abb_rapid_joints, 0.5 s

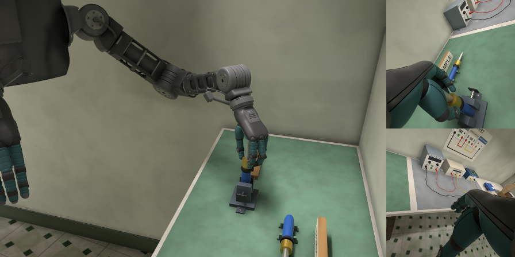R joints 83 33 -75 99 -127 85 -117, 605 -85 287, 0 0 -100, 100 0 0, 96, tips 15 -12 123, 21 106 124, 4 106 125, -13 107 122. L joints 18 45 1 93 46 -74 -1, 580 470 136, -1 0 -100, -100 4 1, 31, tips 15 -24 124, 24 -69 125, 6 -69 125, -10 -40 65. Torso joints 367. Base. Camera 1217 -104 633, -76 48 -43, 53 85 0
T_ROB_R: MoveAbsJ [82.8,32.7,-74.6,99.0,-127.5,85.5,-117.2], vmax, fine, tool0;
T_ROB_R: g_MoveTo 96.0;
T_ROB_R: Set_thumb [14.9,-12.0,123.1];
T_ROB_R: Set_index [21.1,105.6,124.2];
T_ROB_R: Set_middle [3.9,106.3,125.3];
T_ROB_R: Set_ring [-12.5,106.7,121.6];
T_ROB_L: MoveAbsJ [18.1,45.0,0.6,92.6,46.3,-73.8,-0.9], vmax, fine, tool0;
T_ROB_L: g_MoveTo 30.7;
T_ROB_L: Set_thumb [15.3,-23.6,124.2];
T_ROB_L: Set_index [23.6,-69.3,125.4];
T_ROB_L: Set_middle [6.1,-69.3,124.8];
T_ROB_L: Set_ring [-9.9,-40.1,64.7];
Set_torso [366.5];
Set_base [0.0,0.0,0.0];

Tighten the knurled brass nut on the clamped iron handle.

T_ROB_R: MoveAbsJ [82.9,32.6,-74.6,99.0,-127.4,85.5,-117.2], vmax, fine, tool0;
T_ROB_L: MoveAbsJ [26.0,31.9,-6.1,93.7,0.9,-98.4,57.7], vmax, fine, tool0;
T_ROB_L: g_MoveTo 23.8;
T_ROB_L: Set_thumb [15.2,-28.7,124.2];
T_ROB_L: Set_index [23.7,-64.9,125.5];
T_ROB_L: Set_middle [6.1,-65.4,124.8];
T_ROB_L: Set_ring [-9.9,-39.9,66.0];
Set_torso [365.4];
Set_base [0.1,0.0,0.0];
